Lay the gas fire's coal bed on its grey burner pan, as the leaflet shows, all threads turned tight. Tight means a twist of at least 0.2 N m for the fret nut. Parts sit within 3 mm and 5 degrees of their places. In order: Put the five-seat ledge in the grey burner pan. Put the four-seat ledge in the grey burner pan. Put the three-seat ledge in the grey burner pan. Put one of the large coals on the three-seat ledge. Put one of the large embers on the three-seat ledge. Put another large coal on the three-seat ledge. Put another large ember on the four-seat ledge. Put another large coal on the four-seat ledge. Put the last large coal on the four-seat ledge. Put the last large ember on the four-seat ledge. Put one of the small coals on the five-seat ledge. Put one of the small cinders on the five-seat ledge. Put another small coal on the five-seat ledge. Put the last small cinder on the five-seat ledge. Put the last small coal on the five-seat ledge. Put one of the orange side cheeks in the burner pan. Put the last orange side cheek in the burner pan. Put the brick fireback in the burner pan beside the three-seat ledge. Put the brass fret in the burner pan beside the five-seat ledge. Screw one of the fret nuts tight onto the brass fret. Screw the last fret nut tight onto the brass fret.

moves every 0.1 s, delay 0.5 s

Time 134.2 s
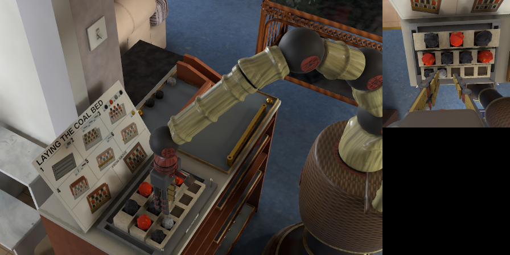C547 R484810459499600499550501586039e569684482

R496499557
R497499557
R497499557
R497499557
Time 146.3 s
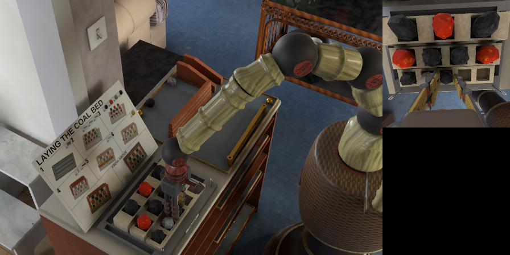C547 R491830463500600500550500586039e567689484

R506475549500497500500
R506486555500497500500
R506492556500496499500
R507494556500496499500
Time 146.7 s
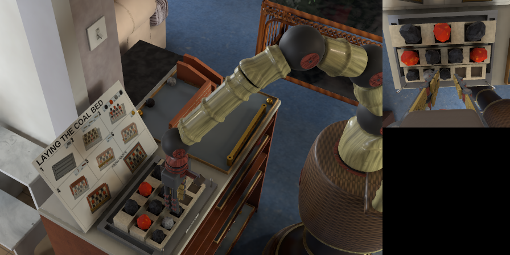C547 R492819466500600500550500587040e570684485

R507495556501496500500
R507495557501497500500
R506495557501497500500
R504495557501496500500
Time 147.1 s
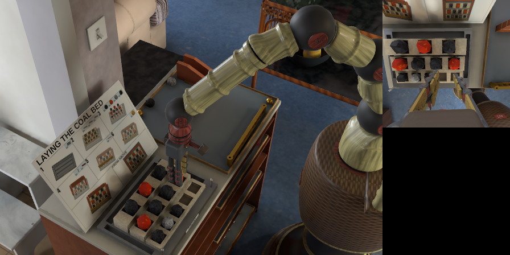C547 R493811486499600499546501589040e576677495

R503496557501496500500
R502496557501496500500
R501495557501497500500
R499495557501497500500
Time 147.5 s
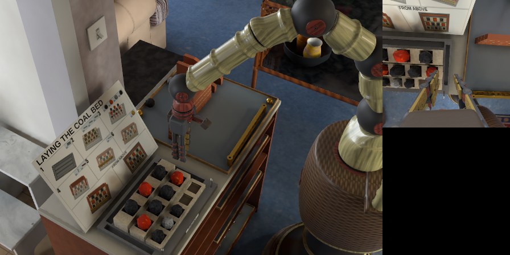C547 R495809509500600499541501591040e579675505

R497495557501497500500
R497496556501496500500
R496496556501496500500
R495495556501496500500
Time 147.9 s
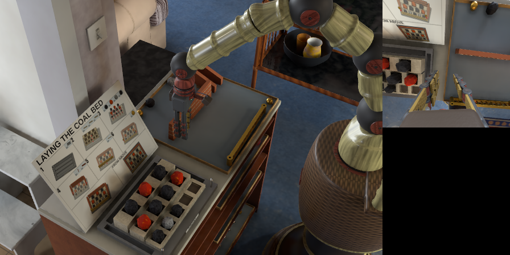C547 R496808533500600499536501593040e579675515

R493495557500497501500
R492496556500497501500
R491496556501497500500
R491496555501496500500
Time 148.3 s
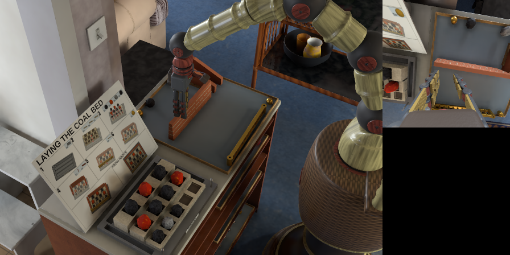C547 R494807556500600499532501595040e577678526

R490495555501496500500
R490496555501496501500
R490497555501497501500
R491501554501497501500
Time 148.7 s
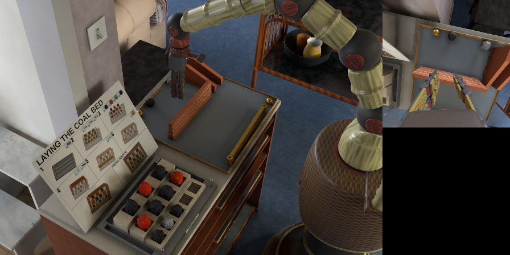C547 R490805579500600499527501596040e574684537

R491508552501497500500
R492516542501497500500
R495522526
R498518511
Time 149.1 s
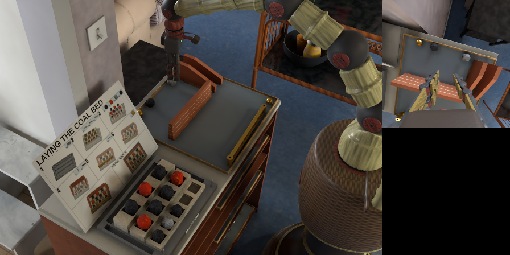C547 R484804605500600499521501598040e568697553

hold
R501499498
hold
hold
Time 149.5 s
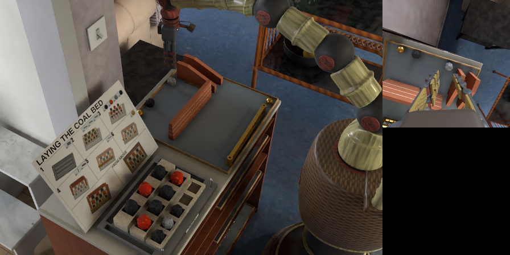C547 R481809622500600498517501598039e564709562

hold
hold
R501498497
R502497496
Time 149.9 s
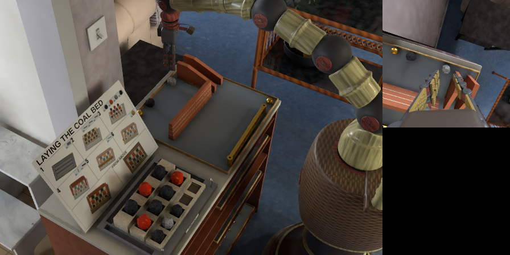C547 R481813624500600499517501598040e563713564

hold
hold
hold
R500512499500500500508
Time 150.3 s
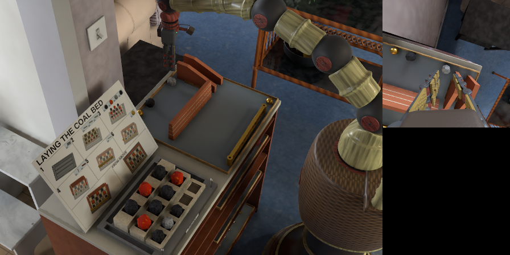C547 R481813624500600499517501598040e563714564

R500527500
R500542499
R500543500501500501500
R501536499
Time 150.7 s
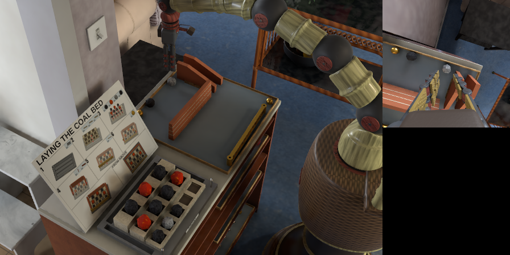C547 R481813623500600499517501598040e563713563

R502523498
R501509498
hold
R501498499
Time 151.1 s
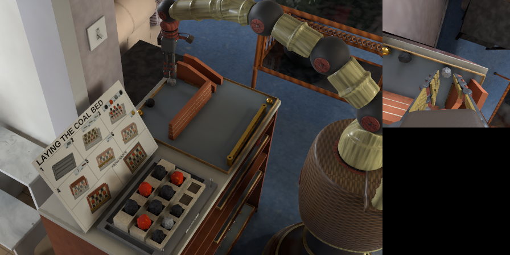C547 R480825624500600499517501598040e561719565

hold
hold
hold
hold
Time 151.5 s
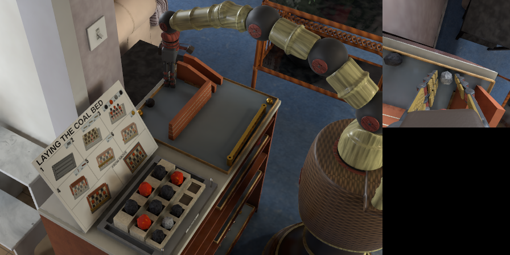C547 R480835624499600500517500598048e560724566

R501497498
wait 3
R501498499500500500460
R501498499500500500460
R501498499500500500460
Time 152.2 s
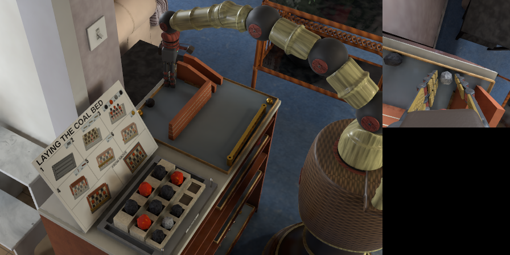C547 R480835624499600500517500598048e560724566

hold
R501497499500500500460
R501497499500500500466
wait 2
R501495498
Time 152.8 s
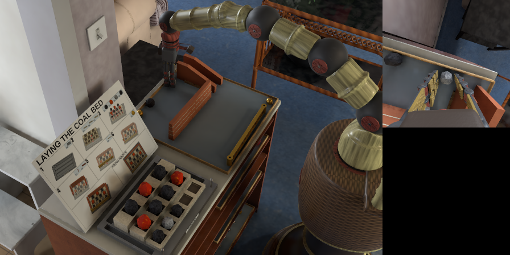C547 R480835624499600500517500598042e560724566

R501482498
R501466498
R502450497
R503445491
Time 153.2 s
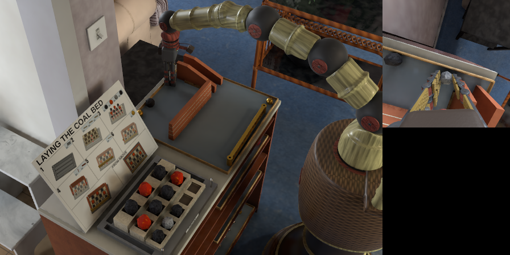C547 R480835624500600500517500598032e560724566

R503451476500502500500
R505463459500504499500
R506478447500504499500
R506487443500504499500
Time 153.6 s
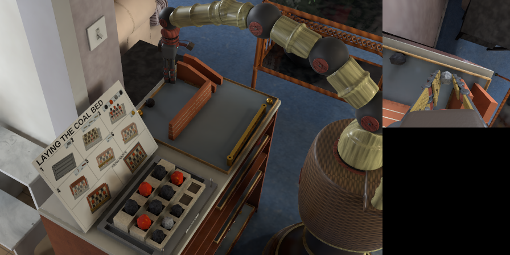C547 R480828624499600500517500598032e561720565

R506495441499504500500
R506497441499504500500
R507498441499504500500
R507498441499504500500
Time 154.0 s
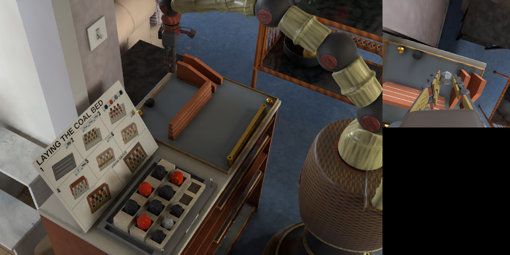C547 R482810615499600500520500598032e565705558

R507497441499503500500
R507498441499503499500
R507498442500504499500
R507499442500504500500
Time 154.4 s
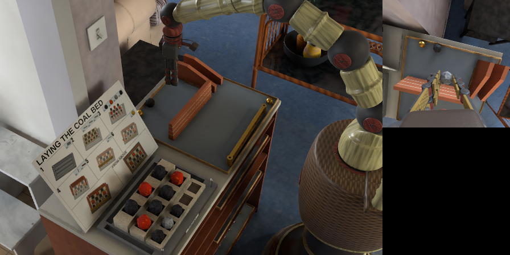C547 R484807592499600501526500597032e569692545

R507497442499504500500
R507498442499504500500
R506498443499504500500
R507498443499504500500
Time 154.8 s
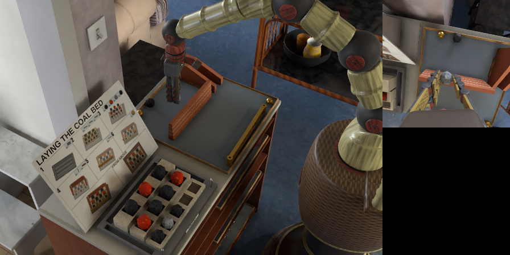C547 R487807567499600500530500595032e572684533

R507498443499504500500
R507498443499504500500
R507498443499503500500
R507498443499503500500
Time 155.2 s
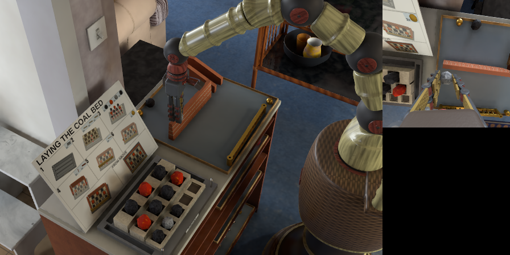C547 R490807543499600501536499593032e575678521

R507498443499504500500
R507500443499504500500
R507504444499504500500
R507511446499504500500
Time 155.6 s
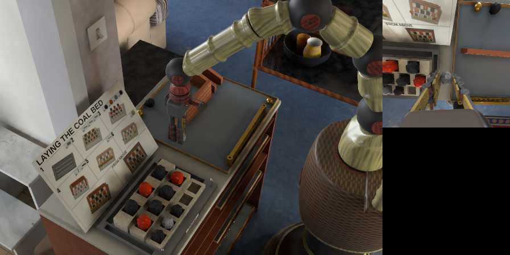C547 R492807519499600501542499591032e578675510

R506525456499503500500
R504538469
R502541485
R501534496
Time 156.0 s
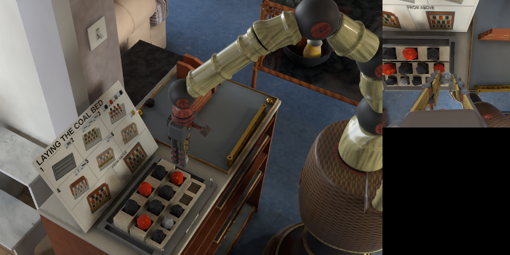C547 R495807495499600501546499589032e580674500

R501519501
hold
hold
hold
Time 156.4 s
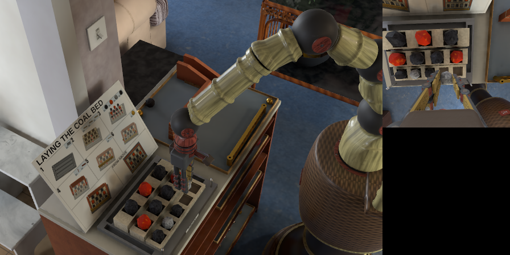C547 R498816476500600501550499587032e576678491

hold
hold
R501499502
R501499503
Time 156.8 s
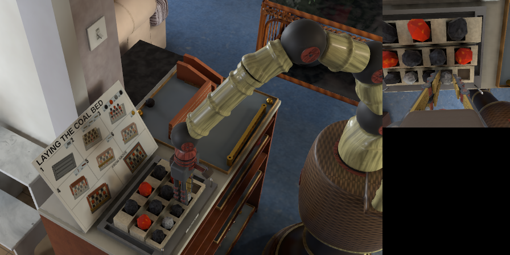C547 R497826475500600500550500587032e572683490

hold
hold
hold
R501503500500501500500
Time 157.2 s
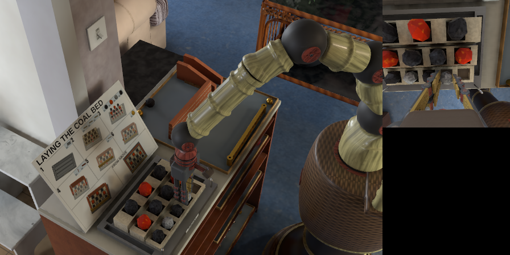C547 R498826475500600500550500587032e572683490

R501506500
R502507500
R501503500
hold
hold
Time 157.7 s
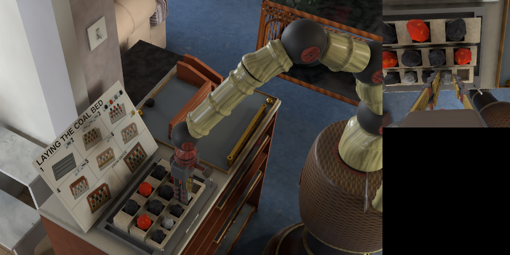C547 R497827476500600500550500587032e572683490

hold
hold
hold
R502498501
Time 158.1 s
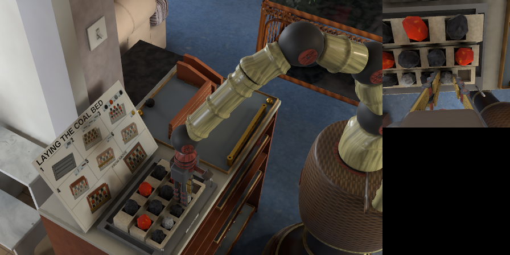C547 R498829475500600500551500586032e571685490

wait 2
R501498500
hold
R501498500500500500510
R501498501500500500506
hold
Re494499500
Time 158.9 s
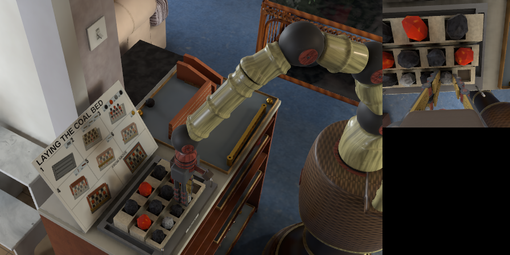C547 R498829476500600500551500586032e571685490

R502496500
R502483500
R501466502
R498453510
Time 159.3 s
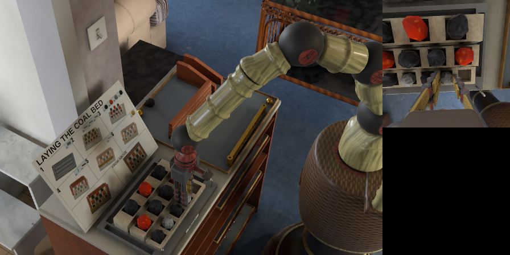C547 R498829475500600500551500586033e571685490

R496452520500499500500
R490462535499498500500
R486476547
R484490555500498499500
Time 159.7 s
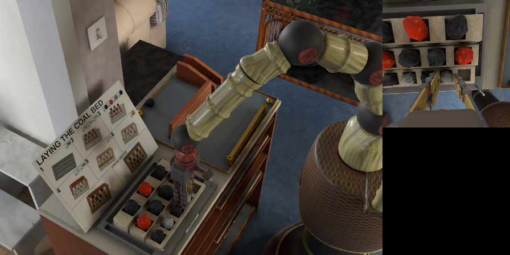C547 R498828475500600500551500586038e571683490

R484496557501498500500
R485499557501498500500
R485498556501497500500
R485499556
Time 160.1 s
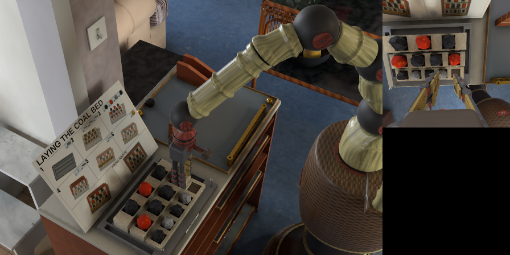C547 R495810483499600500549501587038e578675495

R484500556501498501500
R485500557500498501500
R485500557500497501500
R484499557501497500500
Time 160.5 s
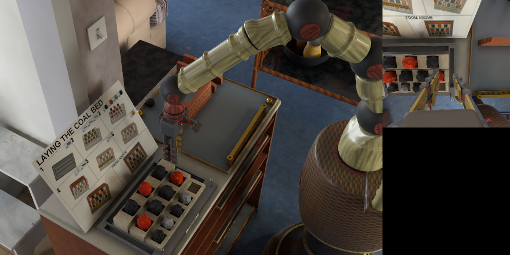C547 R488808505500600499547501588038e575677505

R485500556501498500500
R484499555501498500500
R485500556501498501500
R484499556501497501500
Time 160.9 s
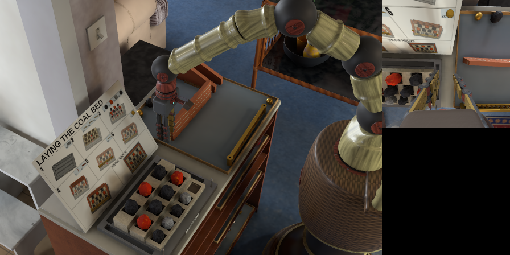C547 R481808528500600499544501590038e569682515

R485500556
R484502556501498501500
R485508555501498501500
R486518550501498500500
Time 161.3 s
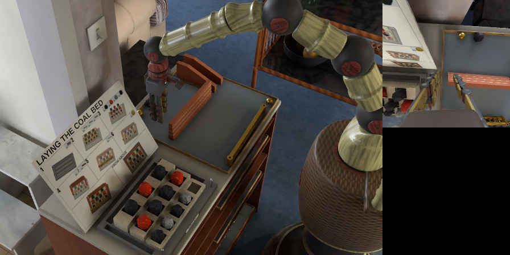C547 R473808551500600499541501591038e563689527

R488528542500498500500
R493532526
R498529511
R501516500
